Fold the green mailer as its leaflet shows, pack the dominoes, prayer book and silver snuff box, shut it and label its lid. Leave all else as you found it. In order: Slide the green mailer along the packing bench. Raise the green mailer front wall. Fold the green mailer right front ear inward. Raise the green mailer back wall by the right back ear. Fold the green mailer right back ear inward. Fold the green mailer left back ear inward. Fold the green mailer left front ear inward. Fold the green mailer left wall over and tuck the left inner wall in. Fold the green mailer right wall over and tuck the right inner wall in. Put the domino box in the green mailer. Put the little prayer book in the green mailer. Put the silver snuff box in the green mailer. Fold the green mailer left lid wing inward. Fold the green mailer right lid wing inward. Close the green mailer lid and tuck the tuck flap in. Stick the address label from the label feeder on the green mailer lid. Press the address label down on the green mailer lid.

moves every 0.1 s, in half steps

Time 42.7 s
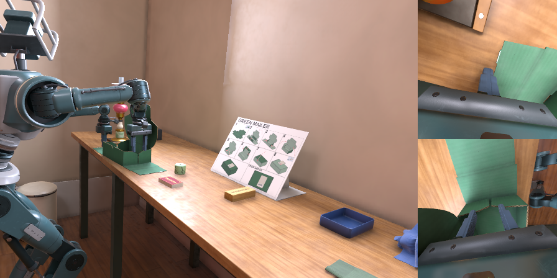C510 R421590625502600502427503432049e433515553 L353607699500600501566501425000e283558674

L507496493
L504488499496500499500
L506478497492500494500
L509474494487500490500
L511472489482500484500
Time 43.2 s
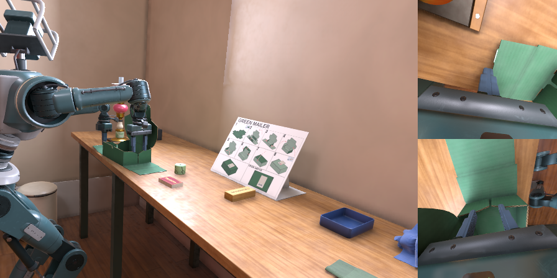C510 R421590625502600502427503432049e433515553 L354603698503600496566495425000e283558674

L514472486478500480500
L519474482476502478500
L523474478476502481500
L526478475485500487500
L524484473492500494500
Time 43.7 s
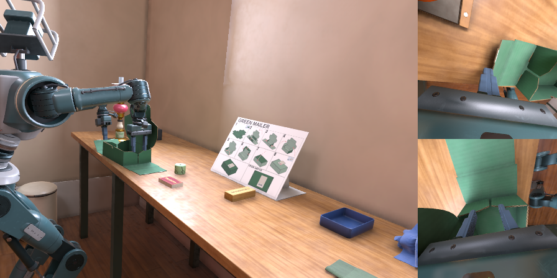C510 R421590625502600502427503432049e433515553 L357595695519596480564473428000e281557674

L520494480
hold
L506502497
hold
L506504497500502500540
